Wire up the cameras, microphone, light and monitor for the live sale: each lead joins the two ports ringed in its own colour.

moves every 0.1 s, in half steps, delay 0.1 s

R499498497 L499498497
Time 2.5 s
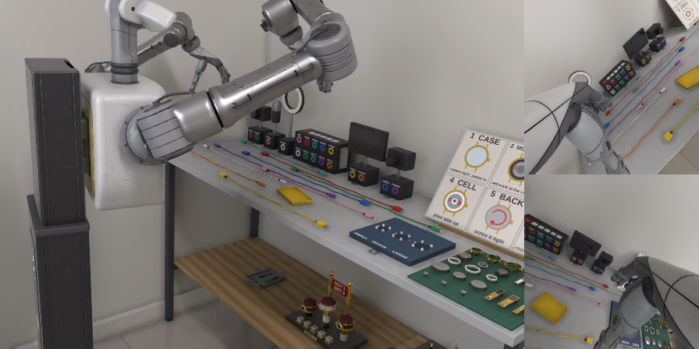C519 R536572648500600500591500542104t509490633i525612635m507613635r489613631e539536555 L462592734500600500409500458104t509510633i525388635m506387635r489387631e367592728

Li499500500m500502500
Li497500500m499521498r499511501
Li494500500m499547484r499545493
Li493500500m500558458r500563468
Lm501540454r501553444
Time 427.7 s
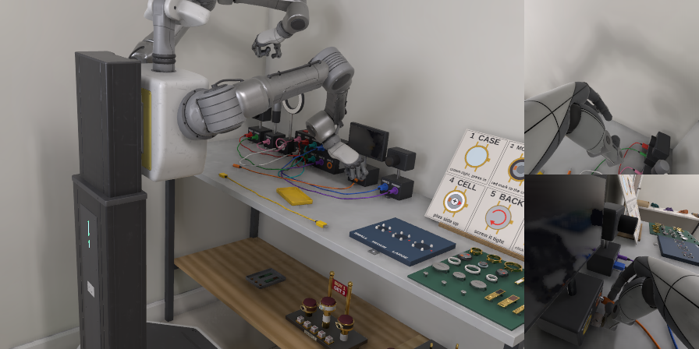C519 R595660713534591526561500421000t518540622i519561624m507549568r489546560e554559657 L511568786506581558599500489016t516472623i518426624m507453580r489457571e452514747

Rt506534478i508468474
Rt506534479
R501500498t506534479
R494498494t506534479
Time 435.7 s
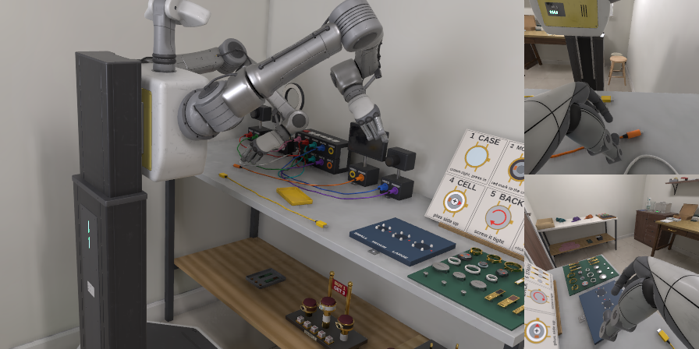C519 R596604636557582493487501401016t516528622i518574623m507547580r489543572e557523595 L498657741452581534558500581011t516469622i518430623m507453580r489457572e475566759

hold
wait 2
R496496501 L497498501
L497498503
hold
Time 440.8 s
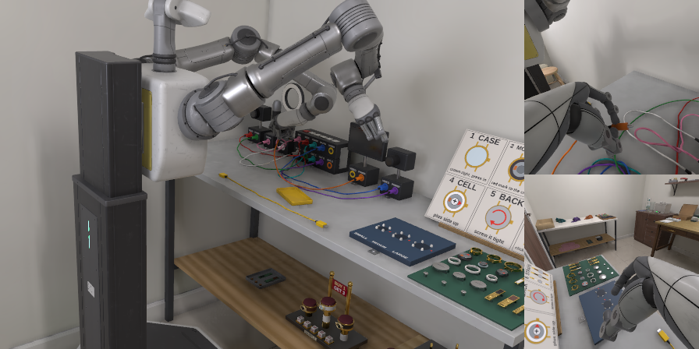C519 R596604636557582493487501401016t516528622i518574623m507547580r489543572e557523595 L530633739496585552600501505000t518460622i522439623m507452567r489453559e489553737

L532498494498538499500i499515491
L532498492498540499500t504482491i502516490
L532498492498540499500i503516491
L530498493498538499500i501516490
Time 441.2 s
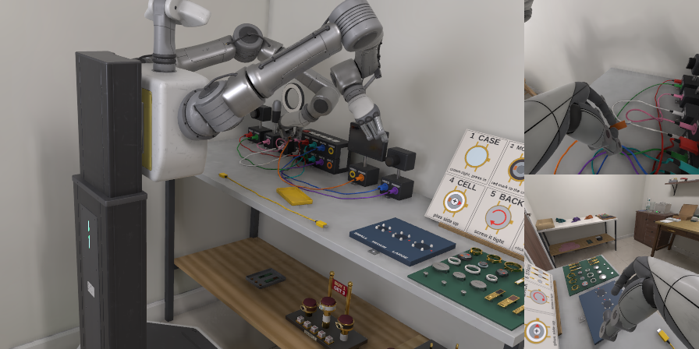C519 R596604636557582493487501401016t516528622i518574623m507547580r489543572e557523595 L538633738511586550597501477000t518460622i519439623m507452567r489453560e491551732

L530498493498538499500t503484492i502514492
L532498494498538499500
L532498494498538499500
L532504494498538499500
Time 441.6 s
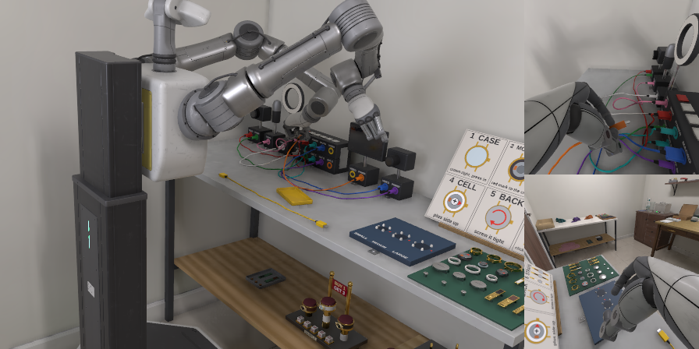C519 R596604636557582493487501401016t516528622i518574623m507547580r489543572e557523595 L545633736522587545589501454000t518460622i519439623m507452567r489453560e491548729

L531518496498536499500t504480491i504517490
L531536496500534500500t504481491i503516491e513518487
L529558495499532502500t504478489i504519488e518532485
L529570495497528501500t505475487i505522486
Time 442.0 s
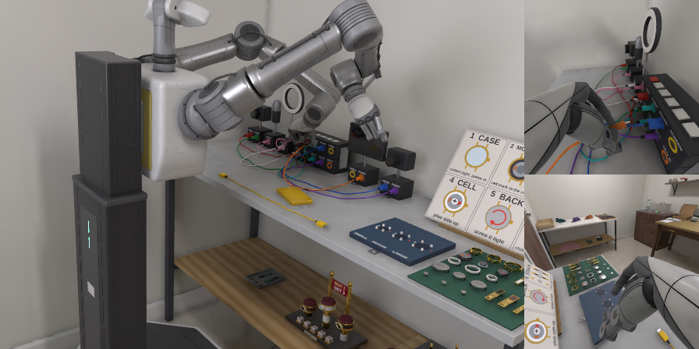C519 R596604636557582493487501401016t516528622i518574623m507547580r489543572e557523595 L553643735532587536573501431000t518459622i520439623m507452567r489453560e493551727

L528574499498524499500t505472484i504525482
L530568504498520499500t506468481i506528479
L533554515500512500500t506466479i507530477
L535540527501506498500t506466479
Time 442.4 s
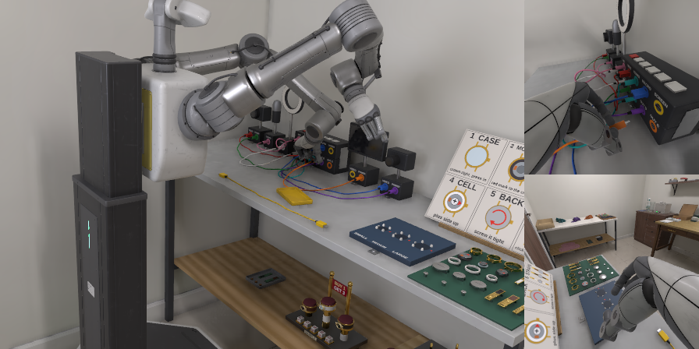C519 R596604636557582493487501401016t516528622i518574623m507547580r489543572e557523595 L560655736536588532564501423000t518459622i519439623m507452567r489453560e497561725

L534526531t506466479
L529518527t506466479
L515510518t506466479
Lt506468480i507529478
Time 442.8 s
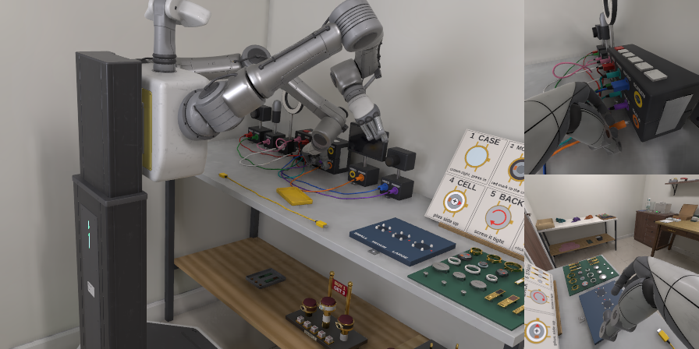C519 R596604636557582493487501401016t516528622i518574623m507547580r489543572e557523595 L567660741537588531564501423000t518459622i519439623m507452567r489453560e498568725

Lt505471483i506526481
Lt505476487i505522486m500499499r500499498
Lt504481490i504517490m500499498
Lt504484492i503514492m500499499r500500499
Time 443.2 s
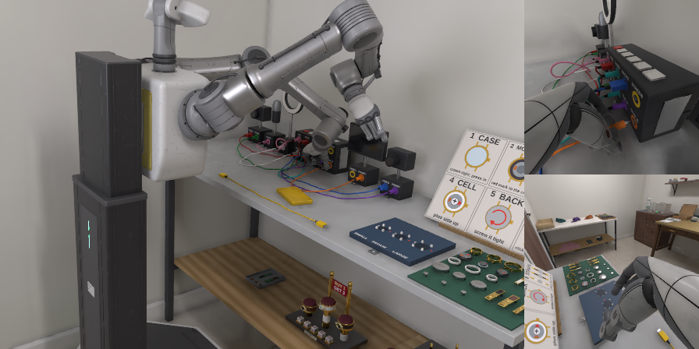C519 R596604636557582493487501401016t516528622i518574623m507547580r489543572e557523595 L567660741537587531564501423000t518459622i519439623m507451566r489453559e498568725

hold
hold
Lt502483493i502516491m500501501r500500501
Lt502483493
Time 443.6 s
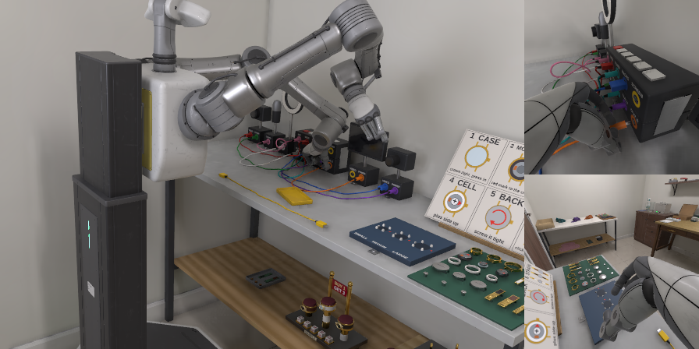C519 R596604636557582493487501401016t516528622i518574623m507547580r489543572e557523595 L567660741537587531564501423000t518459622i519439623m507451567r489453559e498568725

Lt502483492
Lt502483492
Lt502483492
Lt502483492
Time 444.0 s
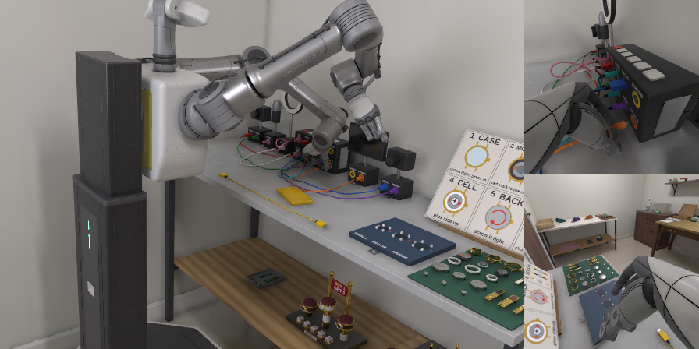C519 R596604636557582493487501401016t516528622i518574623m507547580r489543572e557523595 L567660741537587531564501423000t518459622i519439623m507451567r489453560e498568725

L497498497t502483492
L491496478504500495500t502483492
L482496454508500490500t502483492
L478500442508500488500t502483492
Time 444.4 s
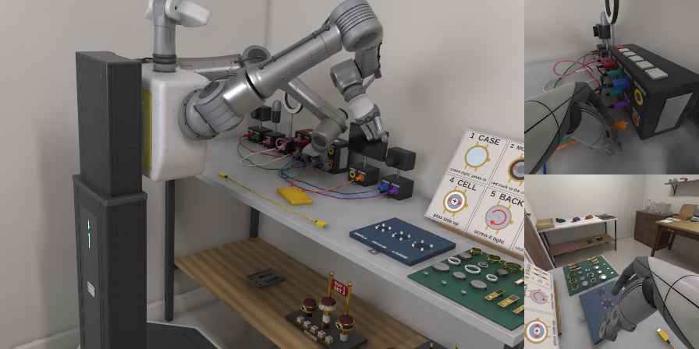C519 R596604636557582493487501401016t516528622i518574623m507547580r489543572e557523595 L565660735541584534563500423000t518459622i519439623m507451567r489453560e499567723

L478508442508500488500t502483492
L484522461t502483492e508530490
L493532485503500497500t502483492
L496526499t502483492
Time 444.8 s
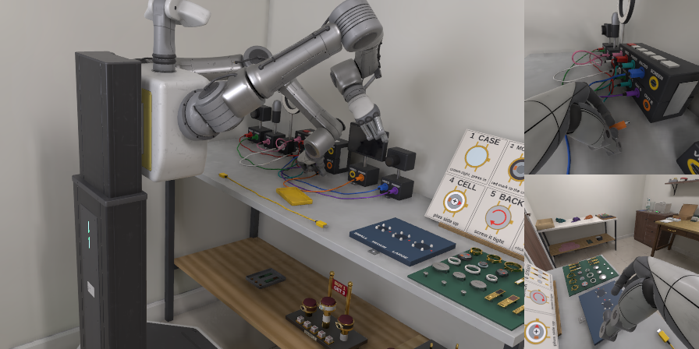C519 R596604636557582493487501401016t516528622i518574623m507547580r489543572e557523595 L563665728545581537563500423000t518459622i519439623m507451567r489453560e500570719

Lt502483492
Lt502483492
Lt502483492
L497498501t502483492
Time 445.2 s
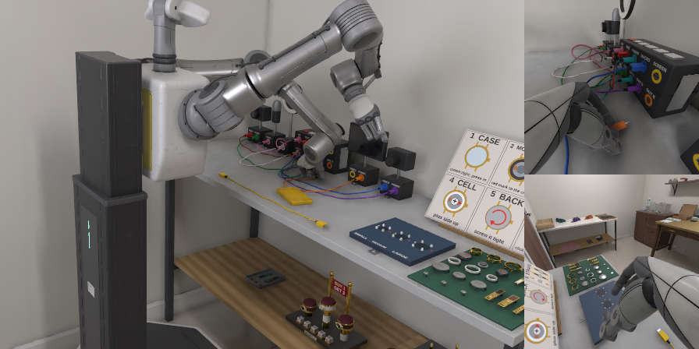C519 R596604636558582493487501401016t516528622i518574623m507547580r489543572e557523595 L563665728545581537563500423000t518459622i519439623m507451567r489453560e500571719

Lt502484493i503515492
L497500501t500493497i501507497
L497500501t500501500i499500500
Li500499500
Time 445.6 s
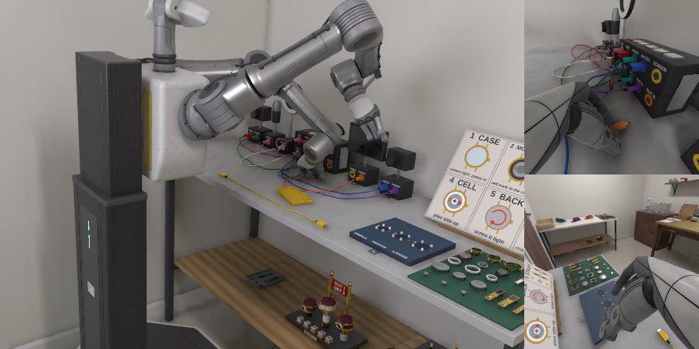C519 R596604636557582493487501401016t516528622i518574623m507547580r489543572e557523595 L563666728545581537563500423000t518460623i519439623m507451567r489453560e500571719

Lt500501500
Lt500501500i500499500
Lt500502500i500498500
L496488499t499506500i499494500m500501502r500501502
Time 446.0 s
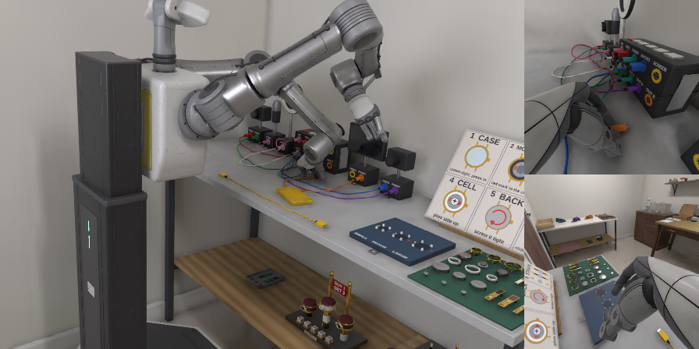C519 R596604636557582493487501401016t516528622i518574623m507547580r489543572e557523595 L563666728545581537563500423002t517462623i519437623m507451567r489453560e500571719

L496472499t499509500i499490500m500501506r500503506
L484464490t498510500i498489500m500501506r500503507
L468466476t499508500m500500507r500502507
L458470467m500500507r500501505
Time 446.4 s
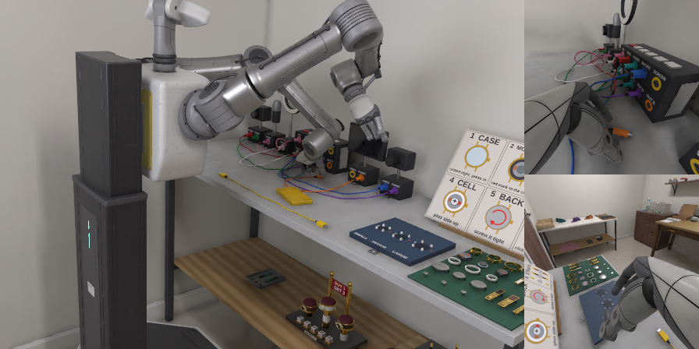C519 R596604636557582493487501401016t516528622i518574623m507547580r489543572e557523595 L560660726545581537563500423017t516472623i517425624m507453574r489456567e499565720

L458478467i500499500r500500504
L470486477m500500504
L486494491
hold
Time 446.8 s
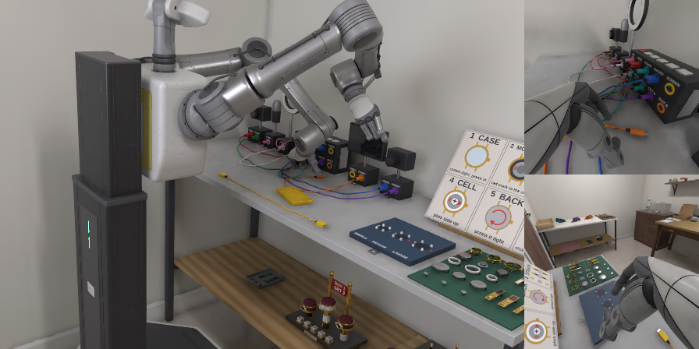C519 R596604636557582493487501401016t516528622i518574623m507547580r489543572e557523595 L554657721545581537563500423019t516474623i517424624m507453580r489456571e499561719

hold
L502502505498506499500t500499500i500501500
L508504509498514499500t501495500i501504500
L508504513500520500500t501494500i501505500
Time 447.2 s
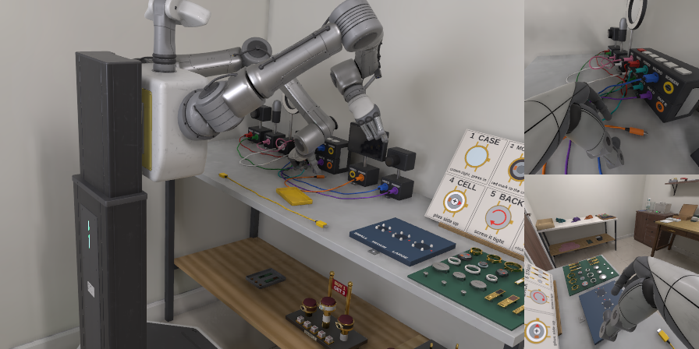C519 R596604636557582493487501401016t516528622i518574623m507547580r489543572e557523595 L555658722547581534560499420017t516473623i517426624m507453580r489456571e498561720

L510504514500522500500t500496499i500504499
L510504514500520500500t501485495i502515494m500500497r500500498
L510506514500520500500t500496499i500503499m499500500r500501500
L510506514500520500500t499502501i499497502r500500501
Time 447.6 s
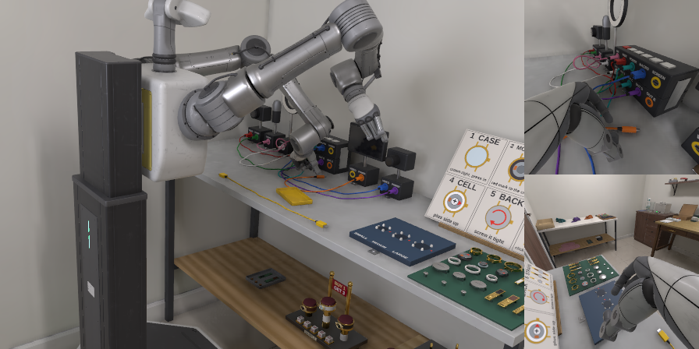C519 R596604636557582493487501401016t516528622i518574623m507547580r489543572e557523595 L558659725552582526545500411002t518463620i519435621m507453579r489457570e497559723

L510506514500520500500m500500502
L510504514500522500500
L510504514500522500500i500499500e490508528
L512504515500520500500e487516538
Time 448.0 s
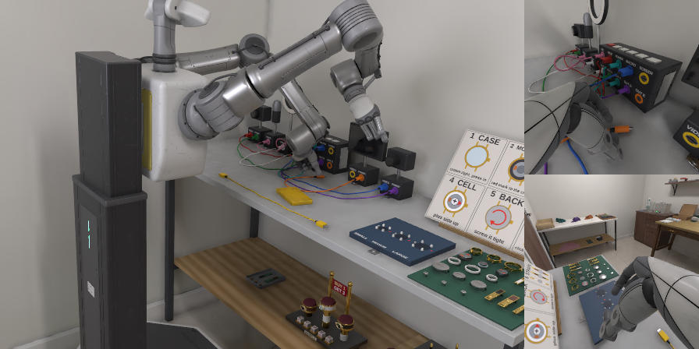C519 R596604636557582493487501401016t516528622i518574623m507547580r489543572e557523595 L561660727554582519532500405010t517468622i518430624m507453580r489456572e495559727

L512506515498520499500e489514532
L510512514499518497500e493512521
L507516511501516498500
L504522506500510500500
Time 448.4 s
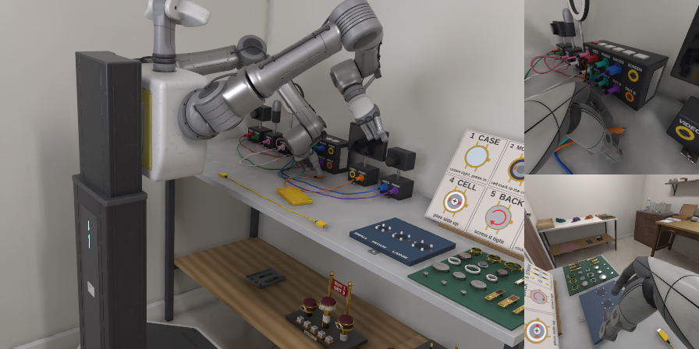C519 R596604636557582493487501401016t516528622i518574623m507547580r489543572e557523595 L564664730557582510519500402011t517468622i518430624m507453580r489456572e494561732

L501524503
L498518499
hold
hold
